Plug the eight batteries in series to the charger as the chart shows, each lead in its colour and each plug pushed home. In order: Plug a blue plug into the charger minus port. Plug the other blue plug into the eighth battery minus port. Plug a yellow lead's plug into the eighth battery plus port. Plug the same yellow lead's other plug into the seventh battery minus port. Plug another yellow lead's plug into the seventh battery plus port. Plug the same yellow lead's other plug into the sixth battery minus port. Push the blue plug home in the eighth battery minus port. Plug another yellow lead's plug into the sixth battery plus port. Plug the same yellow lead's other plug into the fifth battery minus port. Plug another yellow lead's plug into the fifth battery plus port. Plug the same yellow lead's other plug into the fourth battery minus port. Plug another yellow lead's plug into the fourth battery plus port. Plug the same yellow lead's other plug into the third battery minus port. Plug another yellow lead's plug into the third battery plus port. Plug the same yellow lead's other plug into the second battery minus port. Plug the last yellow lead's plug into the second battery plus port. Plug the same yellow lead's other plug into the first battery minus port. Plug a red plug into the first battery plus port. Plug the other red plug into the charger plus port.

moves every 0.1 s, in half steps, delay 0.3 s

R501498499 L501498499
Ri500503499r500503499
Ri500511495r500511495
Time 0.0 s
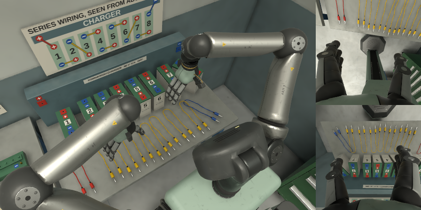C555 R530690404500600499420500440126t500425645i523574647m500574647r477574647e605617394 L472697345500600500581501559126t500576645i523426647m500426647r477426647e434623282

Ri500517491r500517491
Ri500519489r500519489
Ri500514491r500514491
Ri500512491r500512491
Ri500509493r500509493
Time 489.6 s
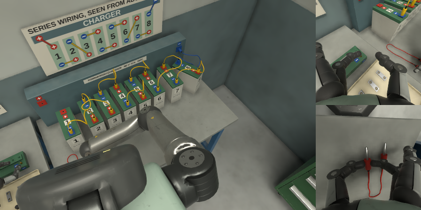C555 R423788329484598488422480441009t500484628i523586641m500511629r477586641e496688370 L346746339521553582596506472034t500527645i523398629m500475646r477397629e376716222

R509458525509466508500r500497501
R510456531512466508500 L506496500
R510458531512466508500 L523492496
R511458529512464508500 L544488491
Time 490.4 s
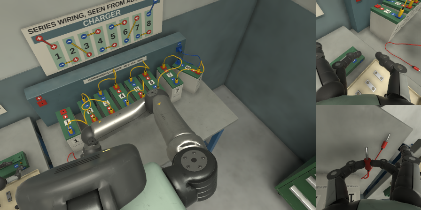C555 R426769339478597493452483414009t500484628i523580644m500511630r477578645e503674379 L350745339521553582596506472034t500527645i523398629m500475646r477397629e378717220

R510458531513466507500e522458515 L593488485
R510458531514466508500 L591496487500498500500
R510456531514466508500 L591508487
R511458529514466505500 L590520485501498501500
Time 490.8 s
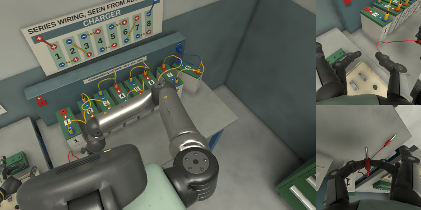C555 R428759347473596496480490402009t500484628i523579645m500511630r477577645e509664383 L370741335518553583597507475034t500527645i523398629m500475646r477397629e392722212

R510458531514466505500 L586532487
R510456531516466506500 L583544487500498500500
R511458532516468506500 L576550489500496500500
R510458531516468504500 L575556487
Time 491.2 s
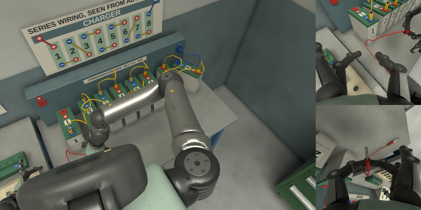C555 R429751353470595498503499400009t500484628i523579645m500511630r477577645e514658385 L387742333517553583597507476034t500527645i523398629m500475646r477397629e403724207

R510458531516466504500 L572558487500498500500
R508456529517466505500 L569560487500498500500
R510458528517468505500e528464502 L566558488500496500500
R510456531519468504500 L566552488
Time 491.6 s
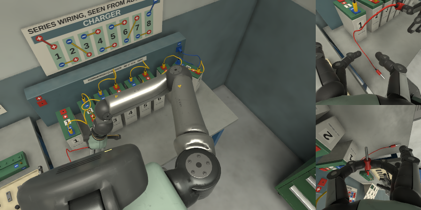C555 R431742360466594501528511405009t500484628i523579645m500511630r477577645e520651387 L404753330515553583597507478034t500527645i523398629m500475646r477397629e423725201

R510456531519468504500 L553542489
R508456529519466504500 L535528492501498501500
R507458531519466504500 L518514495
R508458529519468504500
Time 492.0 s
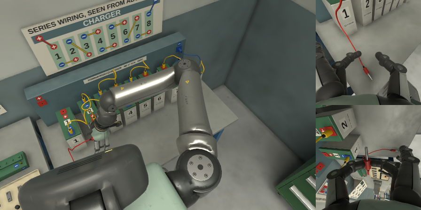C555 R433733367462592505550525417009t500484628i523579645m500511630r477577645e527644387 L418765328514553584598506480034t500527645i523398629m500475646r477397629e440722198

R508458529519470504500 L499500499
R508458529520468502500
R508456527520468502500
R508456527520470502500
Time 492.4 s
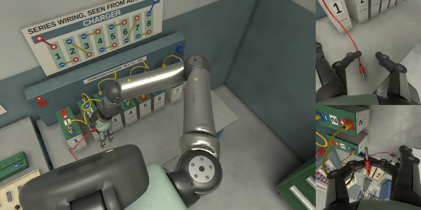C555 R434724374458590507567537436009t500484628i523579645m500511630r477577645e534639386 L423769327513553584598507481034t500527645i523398629m500475646r477397629e446721198

R507456522520470502500
R505456518518472501500
R505452515514480499500e515470492
R505448513508488500500
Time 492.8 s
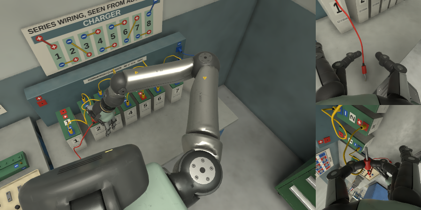C555 R436715381454588510579546460009t500484628i523579645m500511630r477577645e540634385 L423769327513553584598507481034t500527645i523398629m500475646r477397629e446721198

R503444508
R502442504
R500440500
R501442499
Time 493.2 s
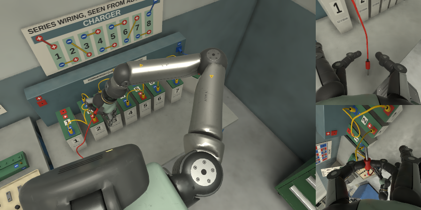C555 R437704385451587512584550479009t500484628i523579645m500511630r477577645e545628383 L423769327513553584598507481034t500527645i523398629m500475646r477397629e446721198

R500448503
R502460510
R502486518
R505508524
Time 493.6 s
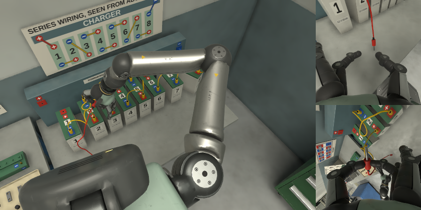C555 R437693386451587512584550479009t500484628i523579645m500511630r477577645e546623382 L423769327513553584598507481034t500527645i523398629m500475646r477397629e446721198

R503512517
R503504506501500501500
hold
hold
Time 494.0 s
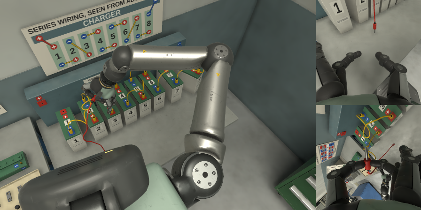C555 R438689390452587512584550478009t500484628i523579645m500511630r477577645e546623381 L423769327513553584598507481034t500527645i523398629m500475646r477397629e446721198

hold
hold
R497498497
R496498496
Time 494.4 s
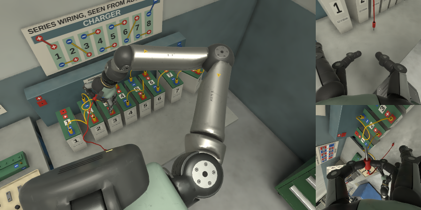C555 R438690391451586512584550479009t500484628i523579645m500511630r477577645e547623381 L423769327513553584598507481034t500527645i523398629m500475646r477397629e446721198

hold
hold
hold
hold
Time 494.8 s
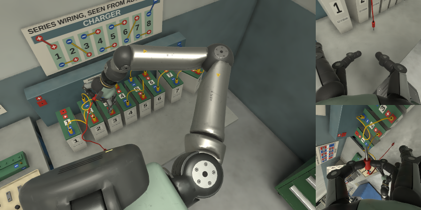C555 R438690391451586512584550479009t500484628i523579645m500511630r477577645e546623381 L423769327513553584598507481034t500527645i523398629m500475646r477397629e446721198

hold
hold
hold
hold
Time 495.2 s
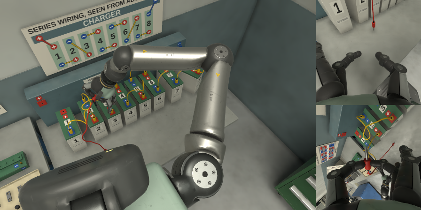C555 R438690391451586512584550479009t500484628i523579645m500511630r477577645e546623381 L423769327513553584598507481034t500527645i523398629m500475646r477397629e446721198

hold
hold
hold
hold
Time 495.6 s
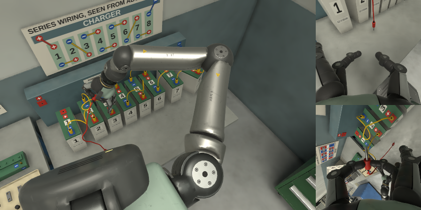C555 R438690391451586512584550479009t500484628i523579645m500511630r477577645e546623381 L423769327513553584598507481034t500527645i523398629m500475646r477397629e446721198

hold
L508500518503498497500
L516500539504494496500
L523498557508490494500
L529500565510488493500
L531500572510488493500
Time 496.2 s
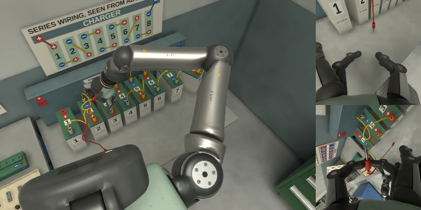C555 R438690391451586512584550479009t500484628i523579645m500511630r477577645e546623381 L424769330512552585598506482034t500527645i523398629m500475646r477397629e446721199

L530502571510488493500e523510554
L528510570512488492500e505512548
L527520565512490492500e489516544
L522528561510490493500e482520546
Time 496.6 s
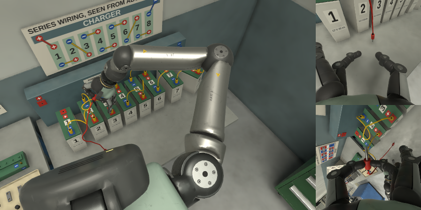C555 R438690391451586512584550479009t500484628i523579645m500511630r477577645e546623381 L430769345508545589600501490034t500527645i523398629m500475646r477397629e454724210

L516530553507492495500e476518543
L509526544503496497500e470516538
L503516535501498499500e476512532
L499506518
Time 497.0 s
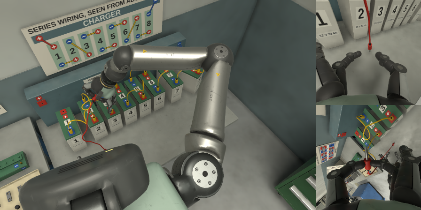C555 R438690391451586512584550479009t500484628i523579645m500511630r477577645e546623381 L436775361503538593600496498034t500527645i523398629m500475646r477397629e451728222

L500502503
hold
Rt500508496m500487491
hold
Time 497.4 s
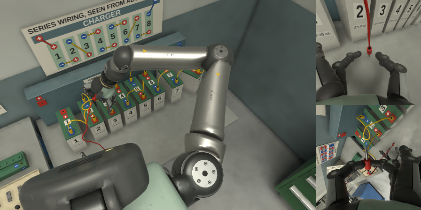C555 R438690391451586512584550479009t500484628i523579645m500511630r477577645e546623381 L436778366502537593600496499034t500527645i523398629m500475646r477397629e448730226

hold
L499498499
hold
hold
hold
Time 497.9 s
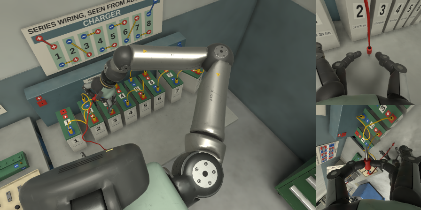C555 R438690391451586512584550479009t500484628i523579645m500511630r477577645e546623381 L436778366502537593600496499034t500527645i523398629m500475646r477397629e448730226

L500504511499500499500
L502510527496500499500
L503512532496500499500e483508533
L502508527e470510527
L499506513
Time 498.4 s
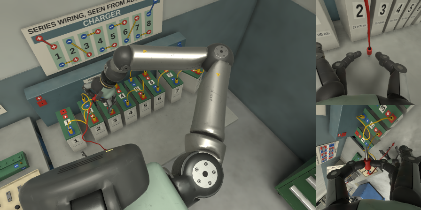C555 R438690391451586512584550479009t500484628i523579645m500511630r477577645e546623381 L436778368503538592600495499034t500527645i523398629m500475646r477397629e448730228

hold
hold
Lt500498500m500501500
Lt500495500m500504500
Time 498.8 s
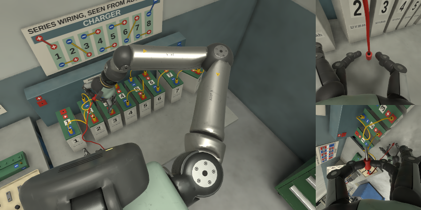C555 R438690391451586512584550479009t500484628i523579645m500511630r477577645e546623381 L437781373503540592600495499034t500527645i523398629m500475646r477397629e444731233

L499498499
Lt500495500m500504500
Lt500495500m500504500
Lt500495500m500504500
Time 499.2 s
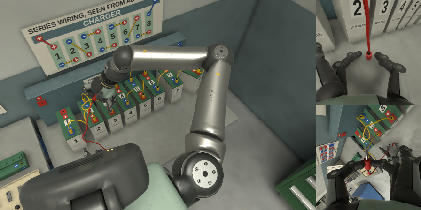C555 R438690391451586512584550479009t500484628i523579645m500511630r477577645e546623381 L437781373503539592600495499030t500524645i523398629m500477646r477397629e444731233

Lt500495500m500504500
L500498497t500495500m500504500
Lt500495500m500504500
Lt500495500m500504500
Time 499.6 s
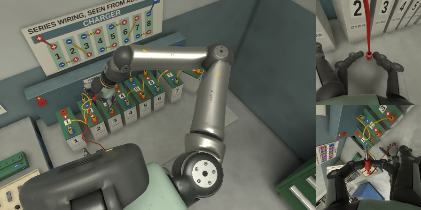C555 R438690391451586512584550479009t500484628i523579645m500511630r477577645e546623381 L437781373503539592600495499020t500519645i523398629m500481646r477397629e444731233

Lt500499500m500501500
Lt500492497i500502502m500513495r500503502
Lt500484492i500505504m500525487r500506505
Lt500478488i500506505m500533481r500506505
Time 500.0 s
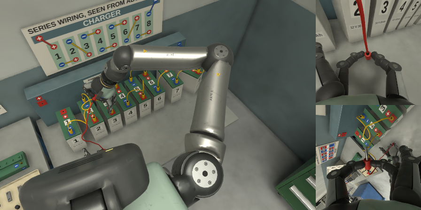C555 R438690391451586512584550479009t500484628i523579645m500511630r477577645e546623381 L437780373503539592600495499013t500515645i523398629m500484647r477397629e444731233

Lt500479489i500506505m500531483r500506505
Lt500479489i500506505m500531483r500506505
Li500507505r500507505
Li500507504r500507504
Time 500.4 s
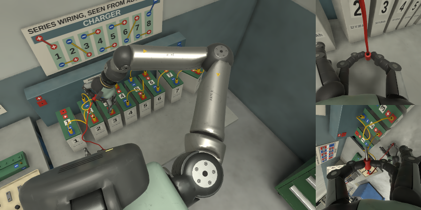C555 R438690391451586512584550479009t500484628i523579645m500511630r477577645e546623381 L437781373503539592600495499010t500513644i523402633m500486645r477403633e444731233

Li500507504r500507504
Li500507504r500507504
Li500507504r500507504
R500500497 L500494497i500507504r500507504
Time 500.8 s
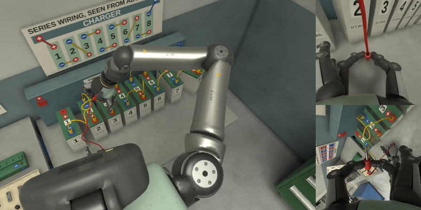C555 R438690391451586512584550479009t500484628i523579645m500511630r477577645e546623381 L437781373503539592600495499009t500513644i523410639m500486645r477411639e444731233

R507510498497506506500 L500476497i500506503r500507503
R516524501492514514500 L496454496i500505503
R524538503488520522500 L480440489499500501500
R530546503487524526500 L458436480497498503500
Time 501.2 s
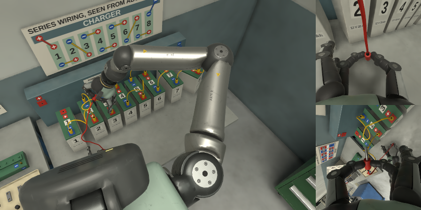C555 R438690391451586512583551478009t500484628i523579645m500511630r477577645e546623381 L437780372503540592600495499009t500513644i523418643m500486645r477418643e444731233

R530550503485524527500e573556480 L437434471496494504500
R526548502483524528500e573552475 L421434465496492504500
R524548500480522528500e564552472 L415436462496494504500
R520550499480522528500e556552472 L412434462496494504500
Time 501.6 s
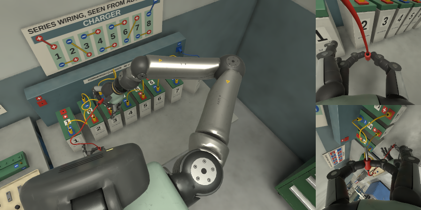C555 R443699392439578513569560461009t500484628i523579645m500511630r477577645e558633380 L431767370501541591600496500009t500513644i523422645m500486645r477422645e444731229

R514546497480520528500e544544473 L414432464496492504500
R510546493480518528500e536542476 L415434465496492504500
R502544489478518529500e525536482 L411432475496494504500
R495544485476518529500 L409432487495492506500
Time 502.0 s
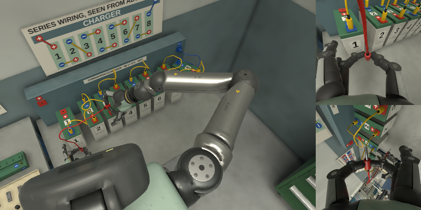C555 R447710393427567514548565441009t500484628i523579645m500511630r477577645e572644374 L412753362495544590600500506009t500513644i523422645m500486645r477422645e438731223

R487540482476516529500 L410436512495492506500
R482538478476516529500 L415442536495492506500
R476538475476514529500 L422448558495492506500
R471536473474512528500 L432456573493492505500
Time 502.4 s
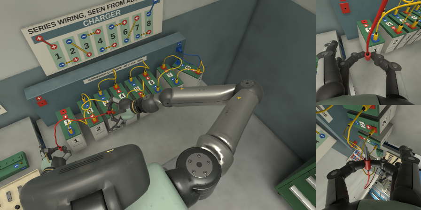C555 R447719391416553515526561425009t500484628i523579645m500511630r477577645e578652370 L393739358488547587599504512009t500513644i523422645m500486645r477422645e428732223

R465534470474510528500 L438462584494492503500
R465532467473510529500 L447466590496492504500e446480600
R465534467473510529500 L461472595496492504500e443472591
R463534466471508528500 L478482600496494504500e450466587
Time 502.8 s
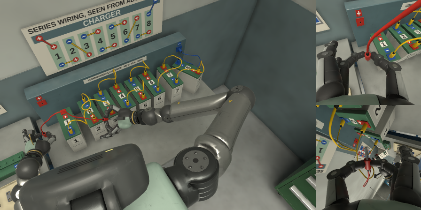C555 R442727386409538515506548413009t500484628i523579645m500511630r477577645e575661371 L377729372481551584598509517009t500513644i523422645m500486645r477422645e415733242

R463534469471506528500 L508498597e466468578
R463534469471504528500 L535512592e481472567
R465534467473502527500 L551520586
R468530470474502525500 L552522576
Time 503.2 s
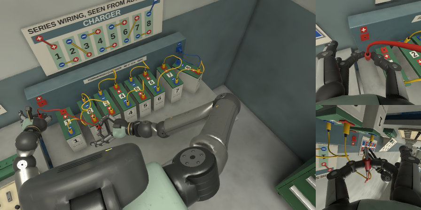C555 R433735379403519515490525404009t500484628i523579645m500511630r477577645e564677372 L371725397476553581597512521009t500513644i523422645m500486645r477422645e403726267

R474526476478502521500 L543528551
R479518481485500516500 L529530524
R488508489492500509500 L516518506
R495502493 L504504498
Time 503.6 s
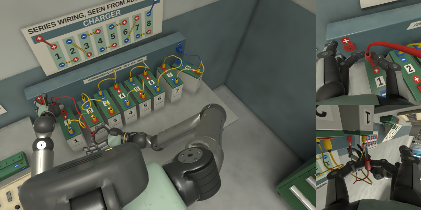C555 R426741374401505514486506401009t500484628i523579645m500511630r477577645e557688370 L380729412476553581597512521009t500513644i523422645m500486645r477422645e403722276

hold
hold
L503514497497498500500
L505528494494498497500
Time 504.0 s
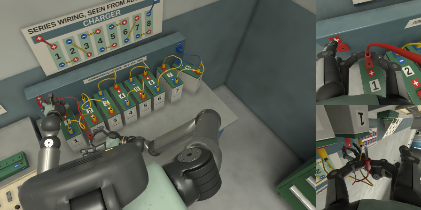C555 R424743372401500514486499401009t500484628i523579645m500511630r477577645e553694368 L382733414476553582597512521009t500513644i523422645m500486645r477422645e404721278

L505528494496498499500
L501524496
L498524496e496498499
L498526496e496500499
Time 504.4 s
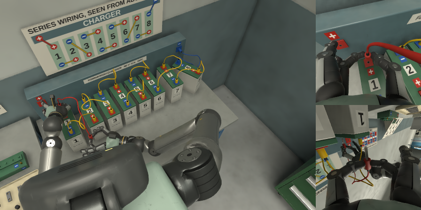C555 R424743372401500514486500401009t500484628i523579645m500511630r477577645e553694368 L383737414475555580597512522009t500513644i523422645m500486645r477422645e405721278

L497530497e499500499
L496536496
L497538494
L498540496
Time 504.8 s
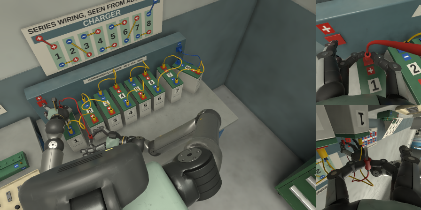C555 R424743372401500514486500401009t500484628i523579645m500511630r477577645e553694368 L383742414475554580597513522009t500513644i523422645m500486645r477422645e404721278

L498534496
hold
Lt500481491m500532483
hold
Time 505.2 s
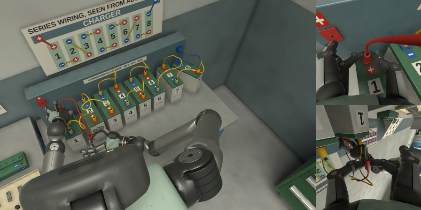C555 R425743372401500514486500401009t500484628i523579645m500511630r477577645e553694368 L383747414475554580597513522009t500512643i523422645m500486645r477422645e405722277

L498518496t500486494m500525488
L498510496t500495498m500509497
L500504497t500501500m500500501
L499502499m500499500
L500500497t500501500
L504488481t500501500m500500499
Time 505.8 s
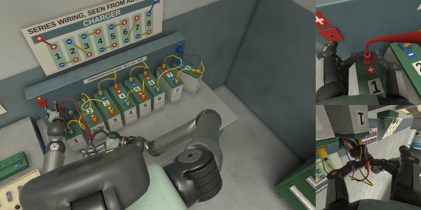C555 R424743372401500514486500401009t500484628i523579645m500511630r477577645e553694368 L383746414475554580597513522010t500512643i523422645m500485646r477422645e405722277

R497496494 L509476464t500502500i500498499r500498499
R481496485 L505466453t500505500m500497499
R464498475 L495464449499502499500t500506500i500491495m500497500r500491496
R449500467e455520502 L471464440497506497500t500506501i500486492m500497501r500487493e489512459
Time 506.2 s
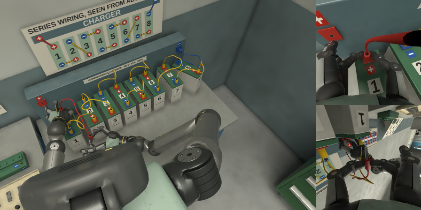C555 R424743373401500514486500401009t500484628i523579645m500511630r477577645e553694368 L383746413475555579597513522014t500514644i523422645m500482646r477422645e405722276

R443500464 L455462428498510496500i500485491m500498501r500483490
R448498468 L461462410497512494500t500503501i500487491r500485490
R464498475 L482466396496514496500i500489492r500489492
R482496484 L513474389496514496500r500493495
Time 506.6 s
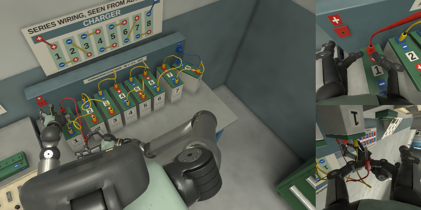C555 R418743368401500514486500401009t500484628i523579645m500511630r477577645e548697368 L382739402477556580597512520021t500519644i523415642m500481646r477415641e404726268

R495498493 L538484388496514496500t500501500i500495496e567518463
L551490392494514495500r500498498e568512476
L554492395494514495500i500499499r500499499e560506488
L566496405494514495500r500498498e527506479
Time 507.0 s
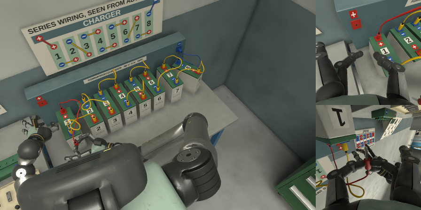C555 R409743363401500514486500401009t500484628i523579645m500511630r477577645e541700367 L377732381486558580599509511024t500522645i523400632m500480646r477400631e412730257

L579500423494514495500r500497497e478506453
L587502456495514493500i500498498e450502443
L591504484495514493500e446496453
L575504499497510494500e458496472
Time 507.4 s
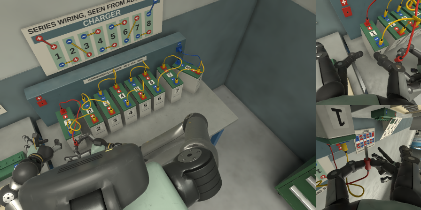C555 R409743363401500514486499401009t500484628i523579645m500511630r477577645e541700367 L389730360495561579600507502025t500522645i523399630m500480646r477400631e423733250

L554504501498506496500e482498487
L530502500
hold
L501498499500502500500
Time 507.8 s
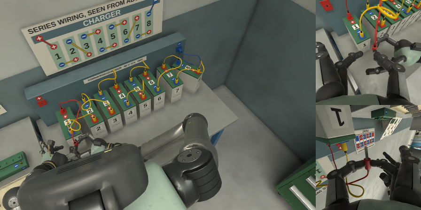C555 R409743363401500514486500401009t500484628i523579645m500511630r477577645e541700367 L407730354503563578600503493025t500522645i523399631m500480646r477400631e415733239

hold
hold
hold
hold
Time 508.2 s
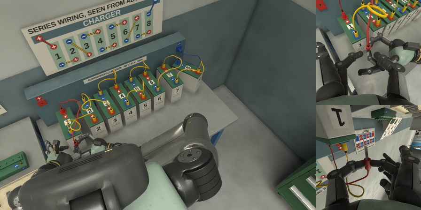C555 R409743363401500514486500401009t500484628i523579645m500511630r477577645e541700367 L410731354505563577600503492025t500522645i523399631m500480646r477400631e414733239

R501498499 L503498497
hold
R501498499
hold
hold
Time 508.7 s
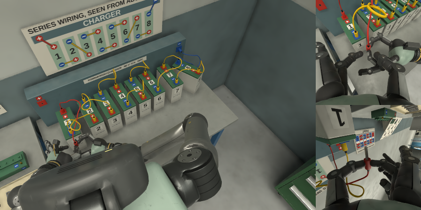C555 R409743363401500514486500401009t500484628i523579645m500511630r477577645e541700367 L410731354505563577600503492025t500522645i523399631m500480646r477400631e414733239

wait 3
L500512511
L500524527500500497500
L501528531
L500524530500500497500
L501522525
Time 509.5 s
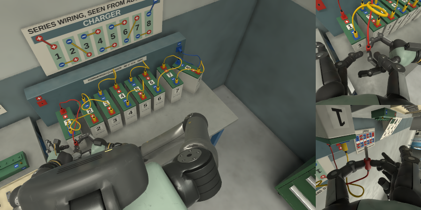C555 R409743363401500514486500401009t500484628i523579645m500511630r477577645e541700367 L411733357506563577600502491025t500522645i523399631m500480646r477400631e416733239

L501516520
L500508508
L501502501
hold
